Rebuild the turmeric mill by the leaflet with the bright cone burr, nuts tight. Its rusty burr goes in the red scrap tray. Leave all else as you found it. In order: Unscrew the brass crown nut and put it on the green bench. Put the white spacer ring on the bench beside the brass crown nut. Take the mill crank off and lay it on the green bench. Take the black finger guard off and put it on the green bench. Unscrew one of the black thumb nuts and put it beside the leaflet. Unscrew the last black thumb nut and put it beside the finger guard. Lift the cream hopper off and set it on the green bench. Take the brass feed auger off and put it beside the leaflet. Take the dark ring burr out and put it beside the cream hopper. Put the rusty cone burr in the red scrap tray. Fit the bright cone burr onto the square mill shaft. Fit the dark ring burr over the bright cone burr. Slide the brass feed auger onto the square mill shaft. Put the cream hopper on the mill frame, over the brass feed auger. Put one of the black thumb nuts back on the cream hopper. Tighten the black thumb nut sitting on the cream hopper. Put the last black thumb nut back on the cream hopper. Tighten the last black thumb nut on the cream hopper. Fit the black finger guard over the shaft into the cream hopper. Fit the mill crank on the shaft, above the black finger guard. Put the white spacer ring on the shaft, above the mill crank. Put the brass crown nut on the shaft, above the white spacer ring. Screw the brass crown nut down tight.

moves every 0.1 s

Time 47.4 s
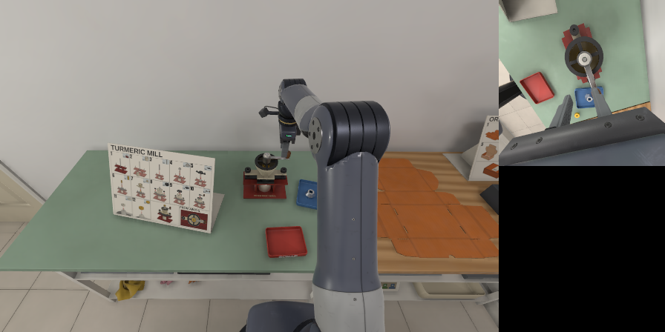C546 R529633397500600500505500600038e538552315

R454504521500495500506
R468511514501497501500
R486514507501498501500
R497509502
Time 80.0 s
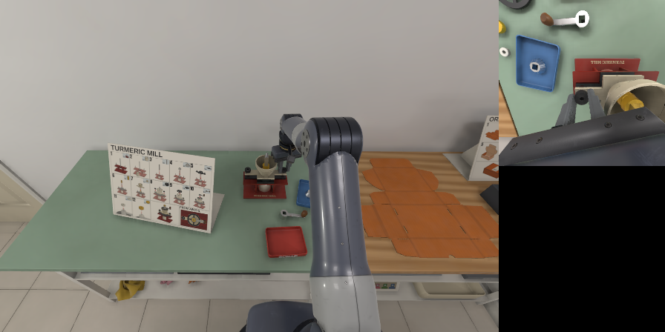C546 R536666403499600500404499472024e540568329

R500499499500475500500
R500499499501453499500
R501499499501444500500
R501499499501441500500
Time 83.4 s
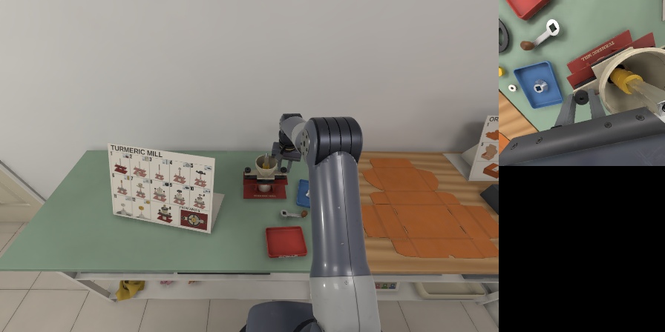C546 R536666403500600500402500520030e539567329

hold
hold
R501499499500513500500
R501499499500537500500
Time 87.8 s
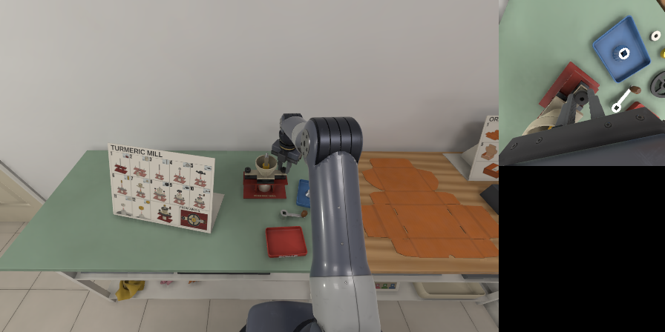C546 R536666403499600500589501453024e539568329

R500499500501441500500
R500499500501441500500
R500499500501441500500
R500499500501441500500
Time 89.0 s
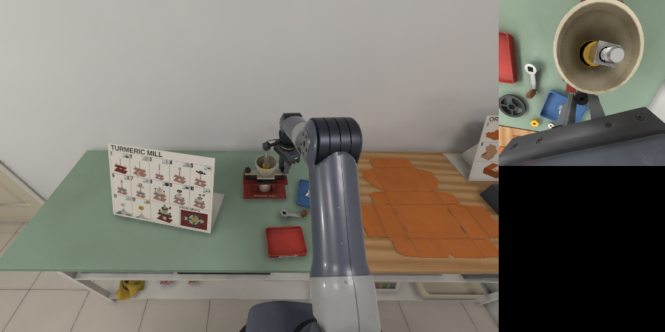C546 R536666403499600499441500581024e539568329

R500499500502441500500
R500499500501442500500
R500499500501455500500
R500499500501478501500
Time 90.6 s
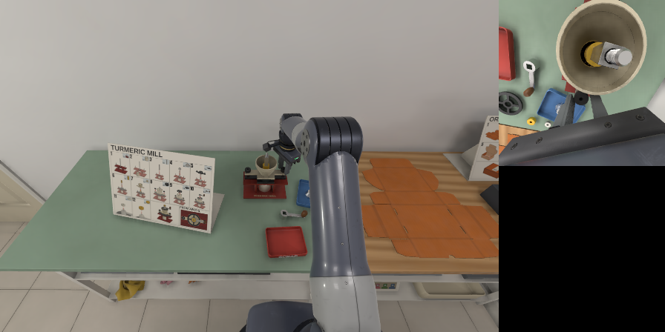C546 R536666403500600500457500590030e539567328

R501499499500558501500
R501499499500558501500
R501499499500559500500
R500499499500559500500
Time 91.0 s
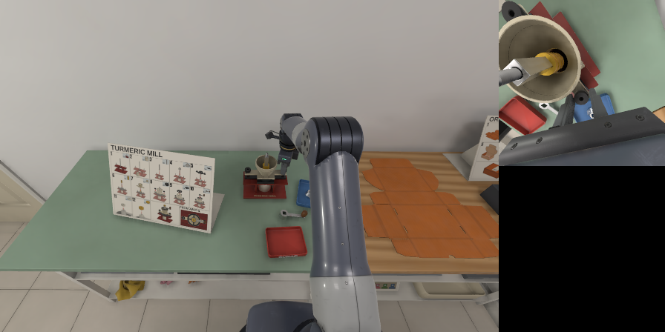C546 R536666403500600500544500590030e539567328

R500499499500558501500
R501499499500557501500
R501499499500559500500
R500499499500559500500
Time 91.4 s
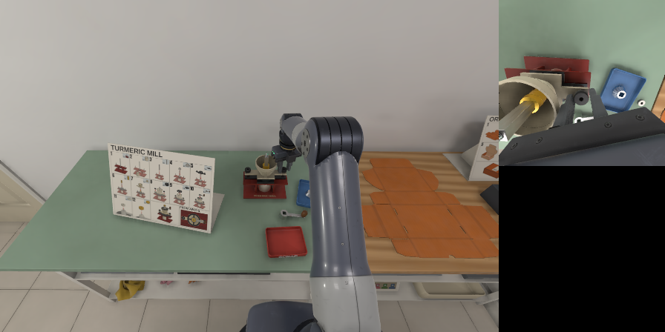C546 R536666403500600500597500523030e539567328

R500499499500558501500
R501499499500558501500
R501499499500559501500
R500500499500559501500
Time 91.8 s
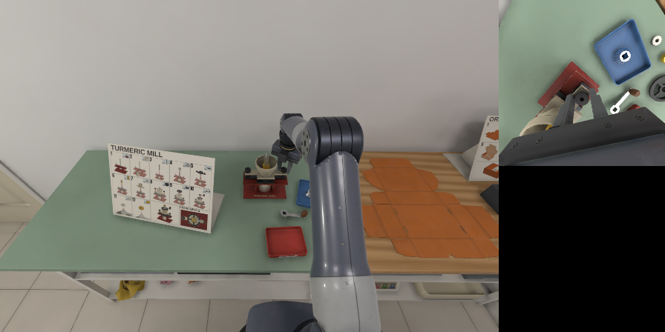C546 R536666403499600500579501439030e540567328

R500500499500558500500
R501499499500558500500
R501499499500558501500
R501499499500559501500
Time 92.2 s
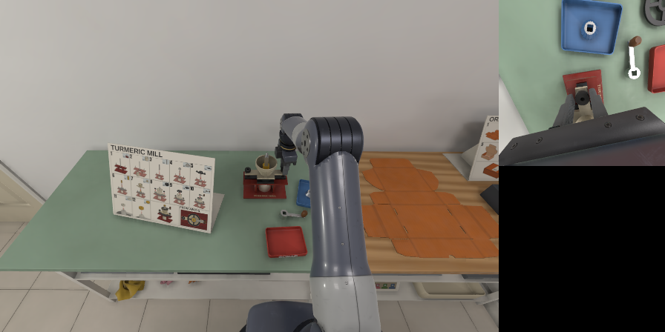C546 R536666403499600500503500400030e540567328

R500499499500558500500
R500499499500559500500
R500499499500559501500
R500499499500558501500
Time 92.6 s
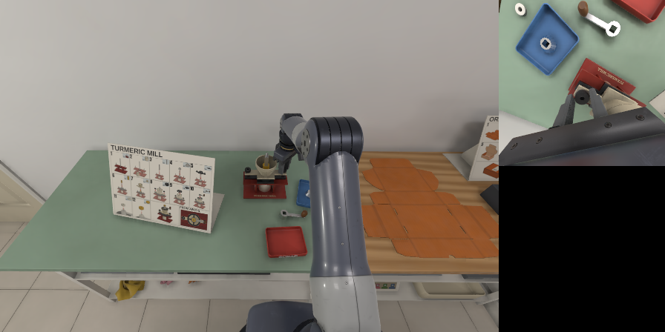C546 R536666403499600500423499436030e540567328

R500499499500553500480
R500499499500533500500
R500499499500512500500
hold
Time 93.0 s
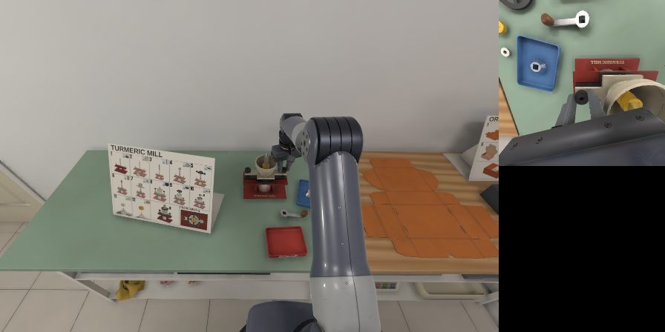C546 R536666403499600500404499472024e539567328

R500499499500496500500
R500499499500475500500
R500499499500453500500
R500499499500444500500
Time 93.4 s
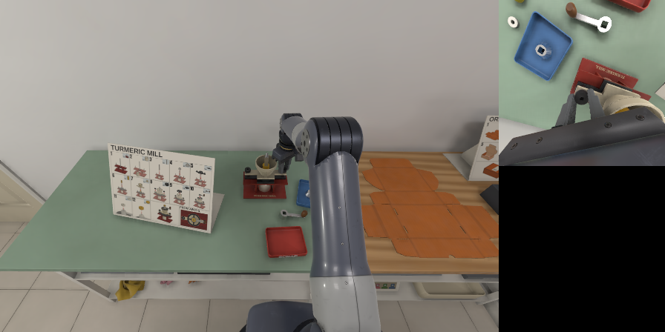C546 R536666403499600500428499431024e539567328

R501499499501441500500
R501499499500441500500
R501499499500442499500
R501499499501442500500
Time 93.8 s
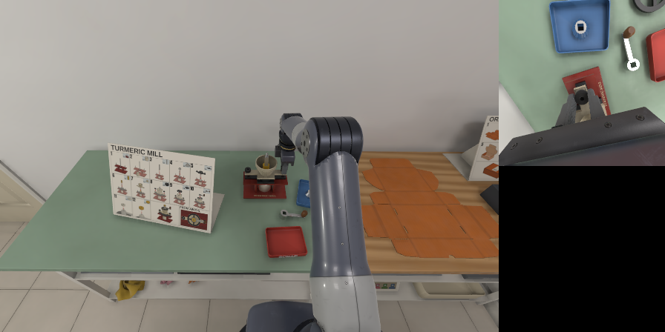C546 R536666403499600500509500400024e539567328

R501499500501441500500
R501499500501442500500
R501499500501441500500
R500499500501442500500
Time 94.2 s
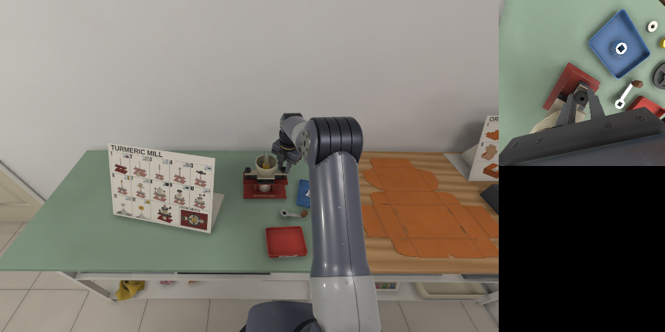C546 R536665403499600500583501445024e540567329

R500499500501441500500
R500499500501442500500
R500499500501442500500
R500499500501442500500
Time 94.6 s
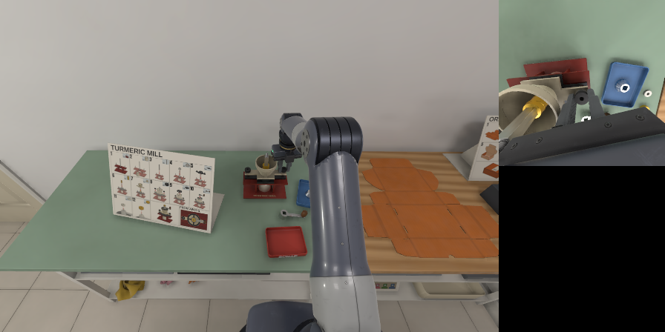C546 R536665403499600499596501530024e539567329

R500499500501441500500
R500499500501442500500
R500499500501442500500
R500499500501441500500
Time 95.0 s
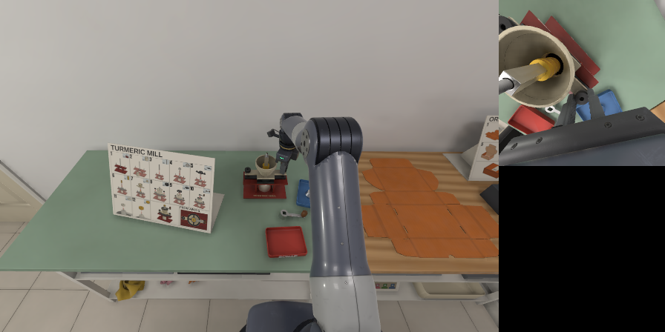C546 R536665403499600499537501593024e539568329

R500499500501442500500
R500499500501441500500
R500499500501441500500
R500499500501442501500
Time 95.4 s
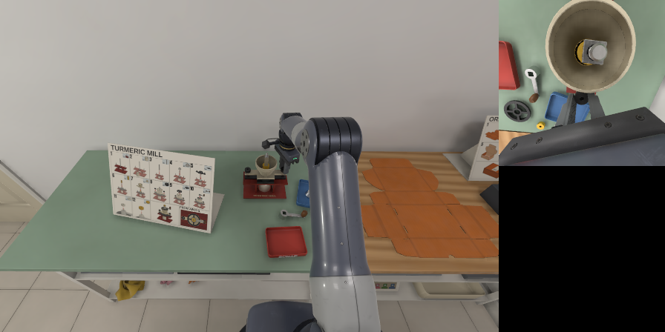C546 R536665403500600499451501587024e539568329

R500499499501442501500
R500499499501442501500
R500499499501445501500
R500499499501466501500
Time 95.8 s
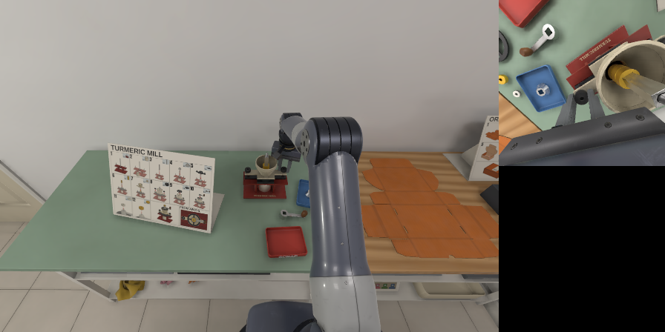C546 R536665403500600499403500524024e539567329

R500499499501488501500
hold
hold
R500499499501500501510
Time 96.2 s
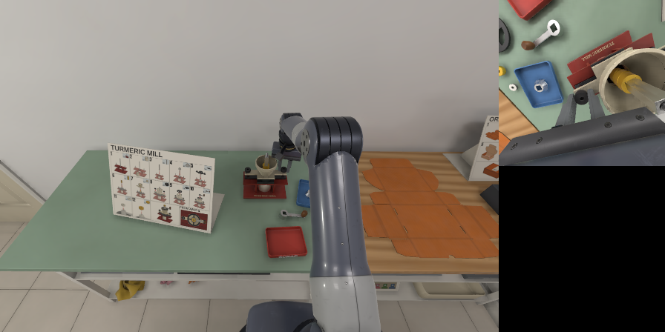C546 R536665403500600500402500519024e539567328

R500499499501500501506
hold
R500499499500501500500
R501499499500504500500
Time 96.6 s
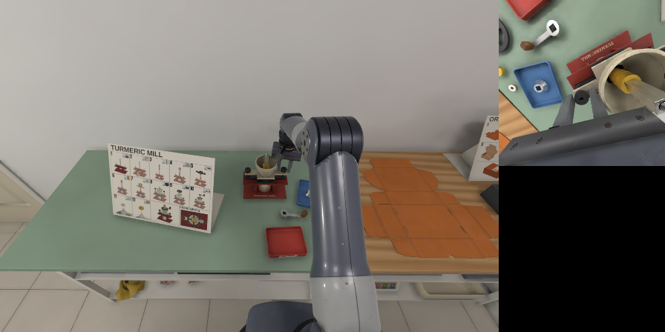C546 R536665403499600500402499521030e539567328

R501500499500523500500
R501499499500543500500
R500499500500552501500
R500499499500554501500
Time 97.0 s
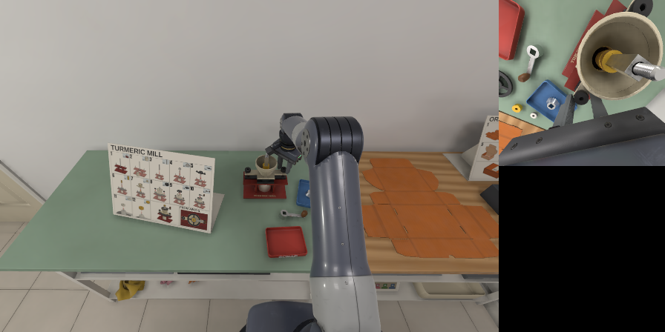C546 R536665403499600500433499574030e540567328

R501499499500555500500
R501499499500555500500
R501499499500554500500
R501499499499554501500
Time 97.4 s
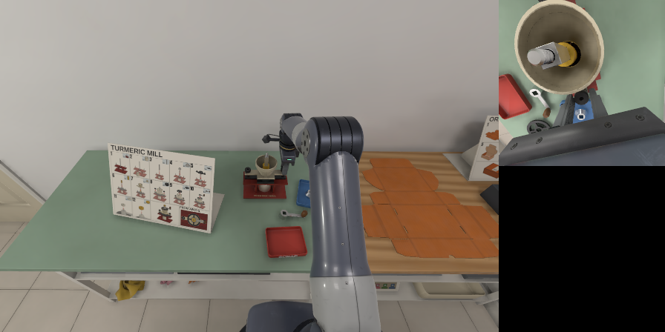C546 R536665403499600500510500599030e539567328

R500499499500553501500
R500500499500553500500
R500499499500554500500
R501499499500554500500
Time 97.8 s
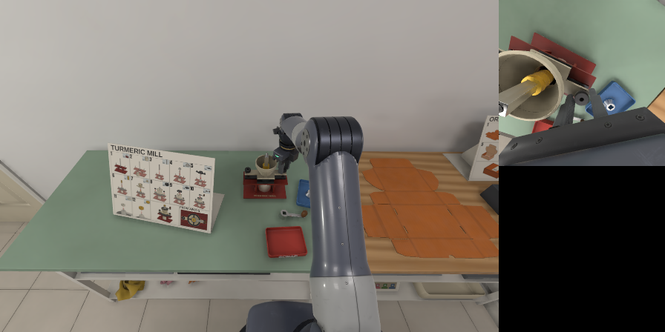C546 R536665403500600500580500560030e539567328

R501499499500554501500
R500499499500553501500
R500499499500555501500
R500500499500554500500
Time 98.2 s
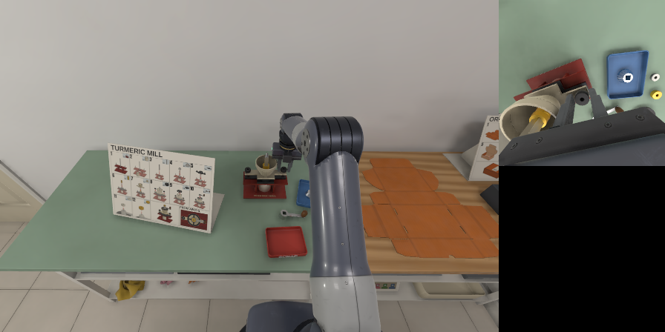C546 R536665403499600500598501482030e540567328

R501499499500553500500
R500499499500550501480
R500499499500531501500
hold
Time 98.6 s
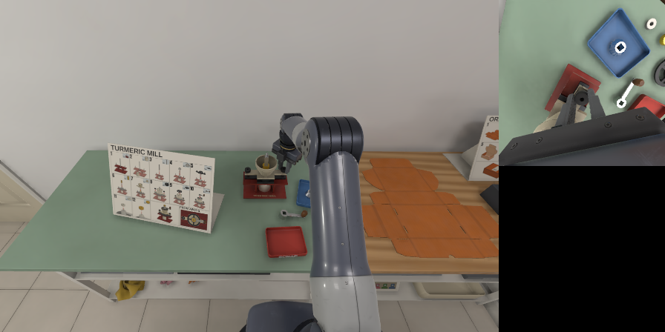C546 R536665403499600500573501431024e540567328

R500499499500501500500
R500499499500496500500
R500499499500477500500
R500499499500457500500
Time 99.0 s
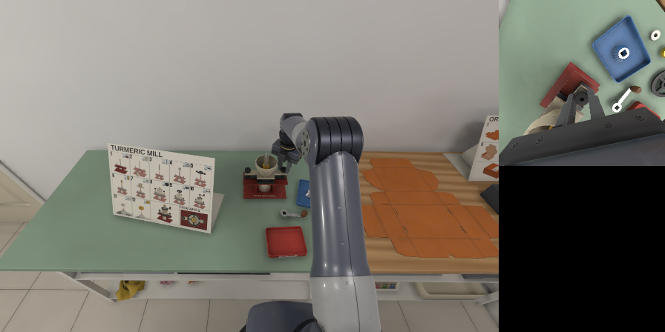C546 R536665403499600500587501450024e539567328

R500499499500448500500
R500498499500446500500
R500498499501446500500
R500498499501446499500
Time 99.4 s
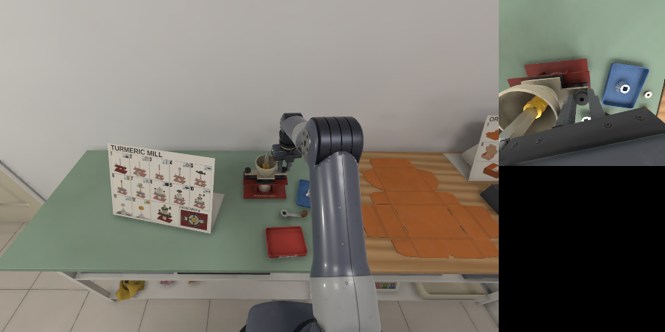C546 R536665403499600500596501530024e540567328

R500498499501446499500
R501498499500446500500
R501498499500446499500
R501498499501446499500
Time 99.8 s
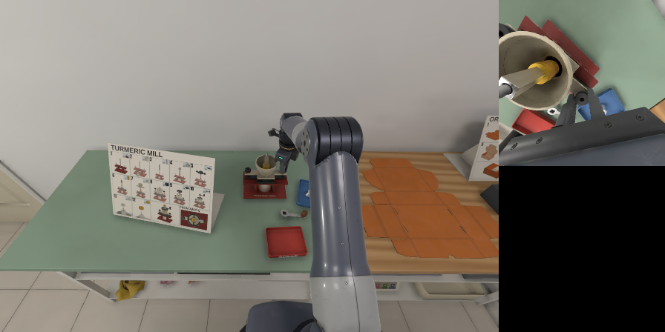C546 R536665403499600500543501590024e539567328

R501497499501447500500
R501497499501447500500
R501498499501446500500
R500499499500447499500
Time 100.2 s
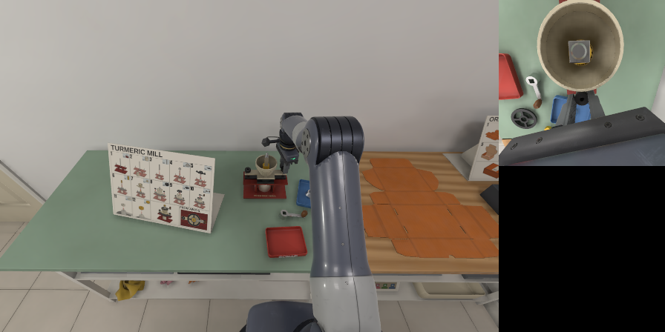C546 R536665403499600500464499593024e540567328

R501499499500446499500
R501499499501446500500
R501499499501447500500
R500499499500450500500
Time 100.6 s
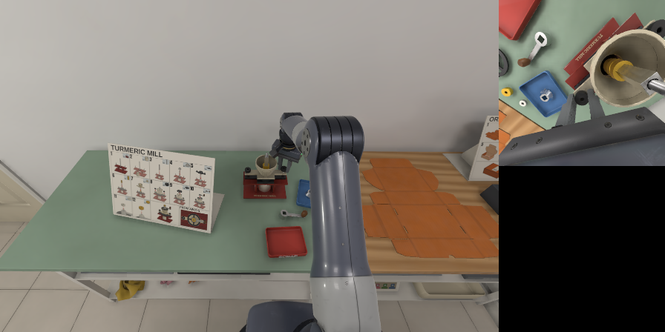C546 R536665403499600500407499537024e539567328

R500499499500469500500
R500499499500489500500
hold
hold
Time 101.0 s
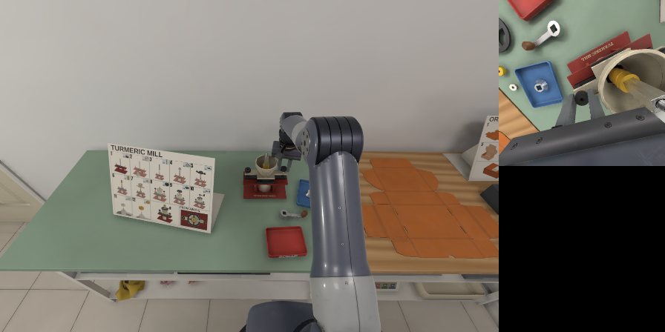C546 R536665403499600500402499519024e539567328

R501493499
R501483499501502500500
R498468495500507500500
R493456489500513500500
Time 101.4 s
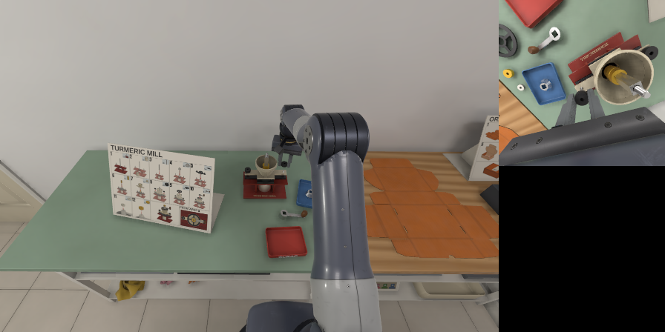C546 R535655401499600500404499527024e539563325

R478458481500518500500
R462467473500522500500
R453481469499523500500
R449490467499523501500
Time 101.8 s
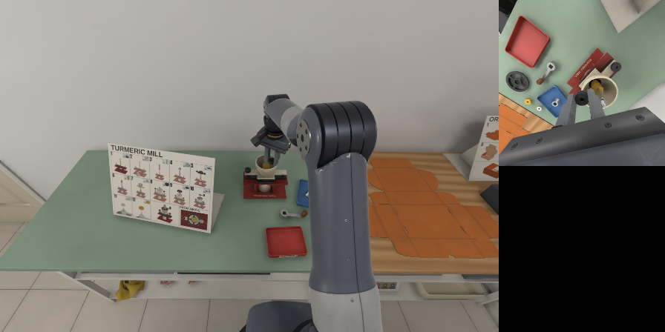C546 R518643390500600500418500557024e533552315

R447499467500523501500
R448503468500522500500
R448507469499523500500
R448509470500523501500
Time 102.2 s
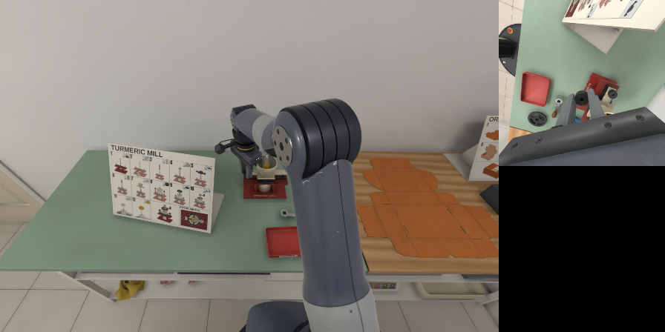C546 R495645376500600500442500582024e523548307

R448512469500523501500
R448514469500523501500
R448517470500523501500
R449518471500523501500
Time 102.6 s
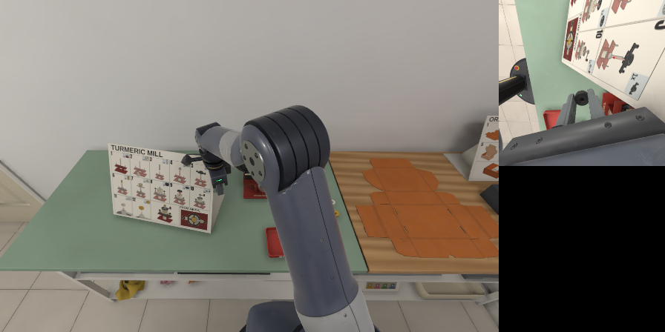C546 R472652363500600500474500596024e512549303

R450520471500523501500
R451521471500523501500
R452523472500523501500
R452526472500523501500
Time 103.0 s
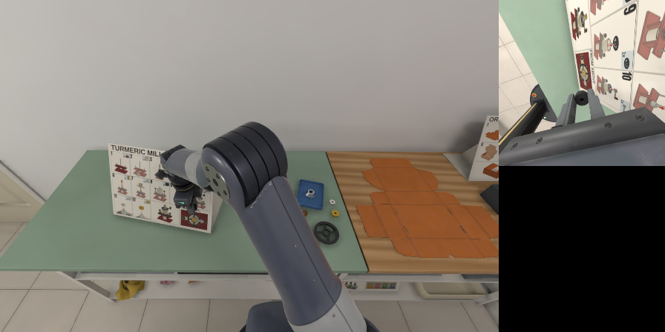C546 R450662350500600501509499600024e500554301

R453529473500523501500
R455531474500523501500
R458534476500523501500
R461538478500522501500
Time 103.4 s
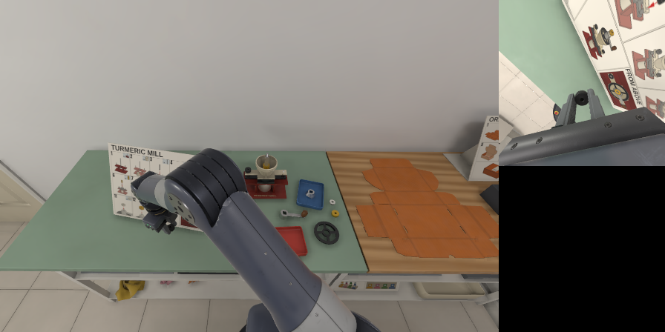C546 R430677339500600500543500590024e485565299

R470542483499518500500
R481541489500512501500
R491534494500506501500
R498522498
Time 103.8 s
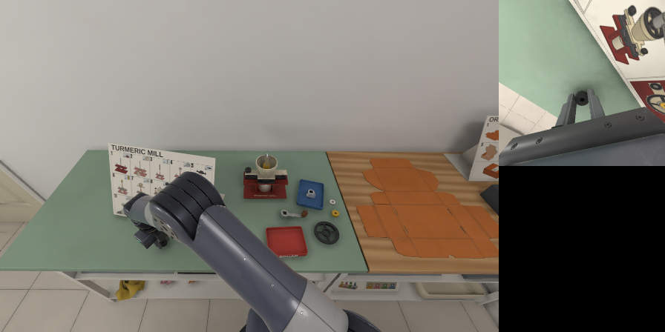C546 R423693335500600500556500583024e475578299

R501512500
R502504500
R502503500
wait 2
R502502500
R502502500500500500510
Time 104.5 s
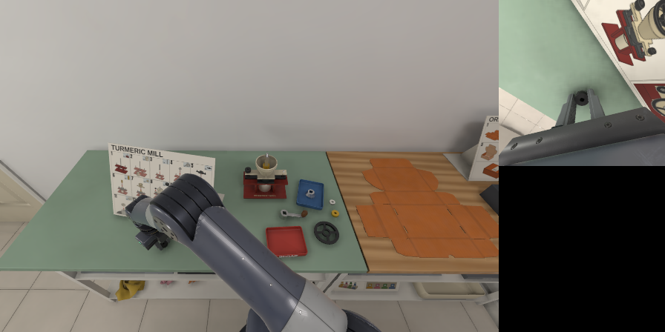C546 R422695335500600500556500583024e475580300

R502502500500500500506
hold
hold
hold
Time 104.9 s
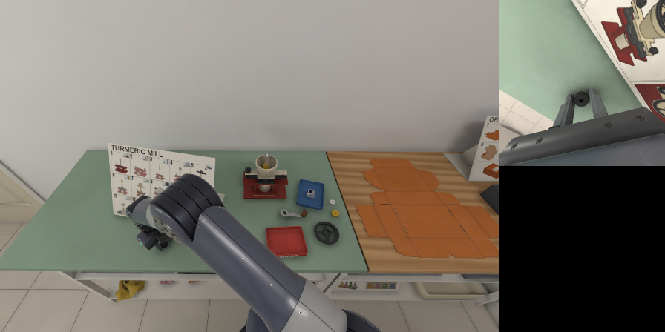C546 R423696335500600500556500583030e475581300

hold
hold
R501489499
R502478500500503500500
R509464502500517500500
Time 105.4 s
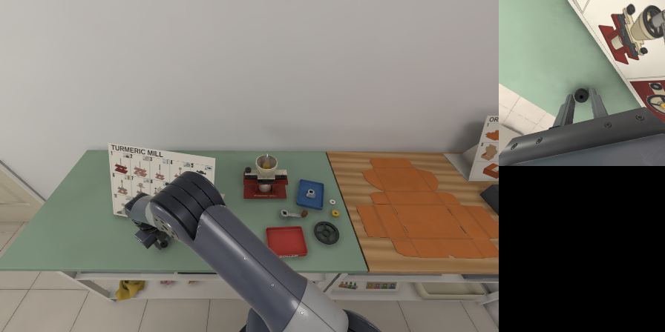C546 R423691335500600500557500582030e476578299

R519454505500533500500
R529452509500544500500
R537455513500551500500
R542460517500553500500
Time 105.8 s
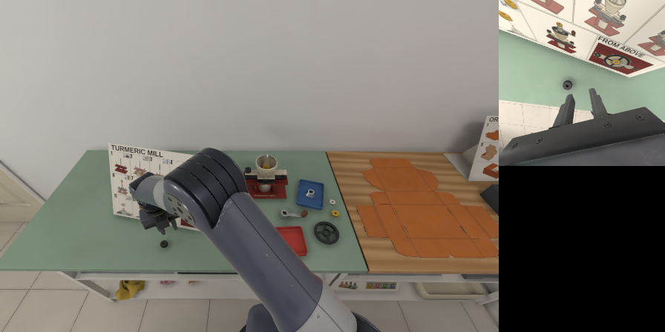C546 R432674338500600500591500542030e487562298

R545463521500554500500
R546467524499554500500
R546470527499554500500
R546475530500553500500
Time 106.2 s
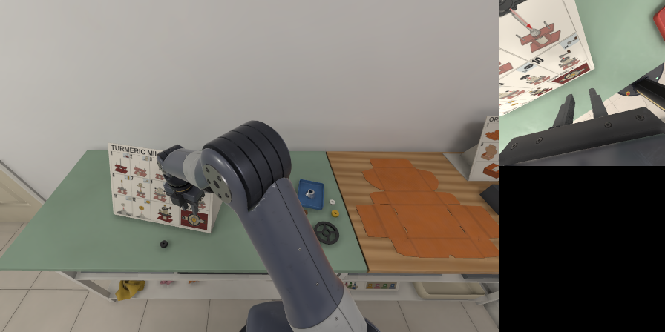C546 R454657350499600499588500453030e502551299

R546477533500554500500
R546481536500554500500
R545484539500554500500
R542489541500553500500
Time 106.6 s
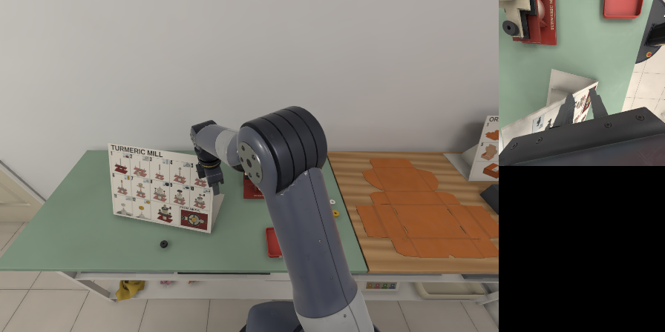C546 R473648366499600500525500403030e513549303

R541492544500554499500
R538496545500553499500
R536500547500553500500
R532505548501551500500
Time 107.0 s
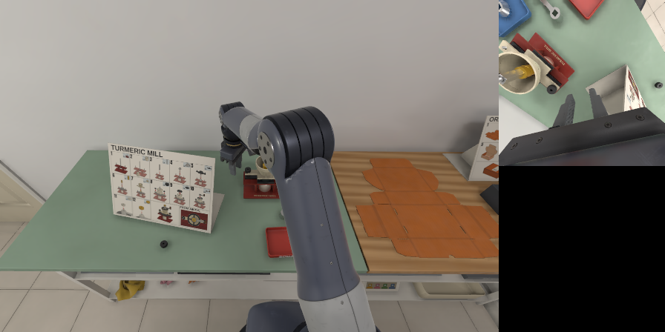C546 R490646387499600499445499416030e519556315

R527509545501545500503
R519510533501529500500
R512509520501513500500
R504505508
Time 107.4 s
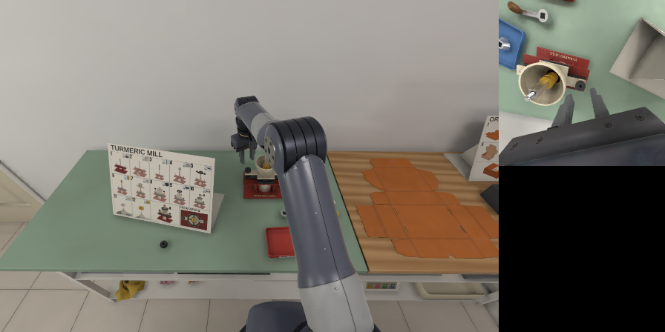C546 R498651402499600500414499450033e522566325

hold
hold
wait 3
R501499499
hold
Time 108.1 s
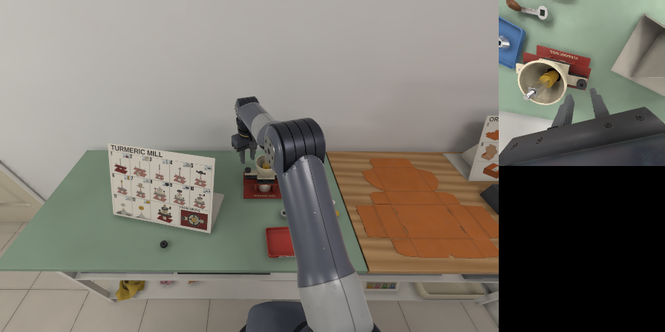C546 R499651403499600501414500449033e522567325

hold
R501506499500500500496
R501514498
R500525498
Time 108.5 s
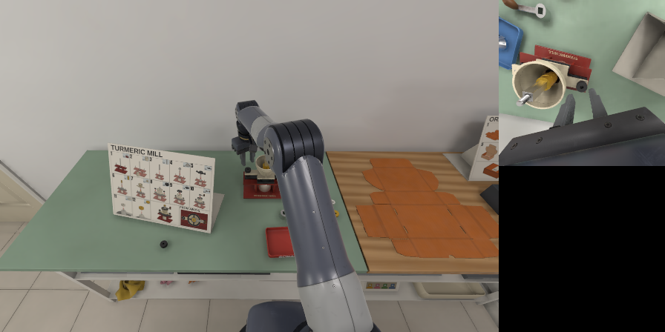C546 R499656403499600501414500449029e521568326

R500530499
R501526499
R502515499
R501507498
